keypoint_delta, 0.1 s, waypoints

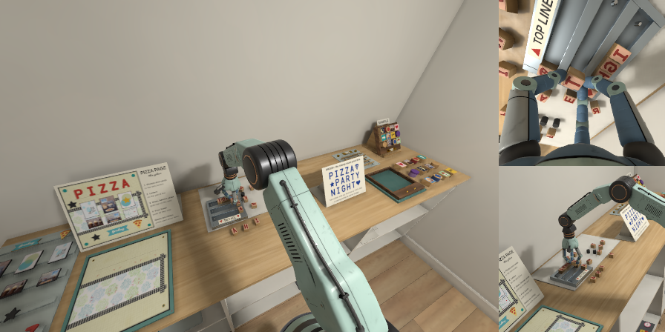R -88 664 577, 0 100 -1, -35 1 94, 19, tips 0 -34 146, 8 6 146, -8 6 146. Base. Camera 736, 0 62 79, 100 0 0

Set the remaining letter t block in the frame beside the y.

R501510500492500514504500486t500509497i498495498m502495499
